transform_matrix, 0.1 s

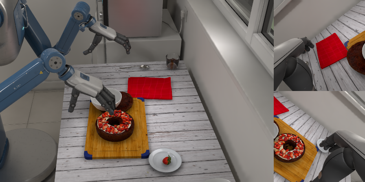R 515 -510 250, 0 0 -100, 100 0 0, 136, tips 21 -15 175, 30 148 177, 6 149 178, -18 150 173, -40 147 146. L 600 8 206, 0 0 -100, -100 1 0, 136, tips 20 50 151, 30 -181 151, 5 -181 153, -18 -182 148, -42 -174 123. Camera 568 -1673 1145, 10 81 -57, 99 -11 1
right matrix: -0.001 1.000 -0.002 0.515 1.000 0.001 0.001 -0.510 0.001 -0.002 -1.000 0.250; gripper: 0.136; thumb: 0.021 -0.015 0.175; index: 0.030 0.148 0.177; middle: 0.006 0.149 0.178; ring: -0.018 0.150 0.173; little: -0.040 0.147 0.146
left matrix: -0.012 -1.000 -0.003 0.600 -1.000 0.012 0.003 0.008 -0.003 0.003 -1.000 0.206; gripper: 0.136; thumb: 0.020 0.050 0.151; index: 0.030 -0.181 0.151; middle: 0.005 -0.181 0.153; ring: -0.018 -0.182 0.148; little: -0.042 -0.174 0.123

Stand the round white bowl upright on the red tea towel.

right matrix: -0.001 1.000 -0.001 0.515 1.000 0.001 0.000 -0.510 0.000 -0.001 -1.000 0.250
left matrix: -0.065 -0.998 -0.003 0.598 -0.998 0.065 0.000 -0.029 0.000 0.003 -1.000 0.199; thumb: 0.022 0.046 0.154; index: 0.030 -0.178 0.154; middle: 0.005 -0.179 0.155; ring: -0.018 -0.177 0.151; little: -0.042 -0.173 0.124
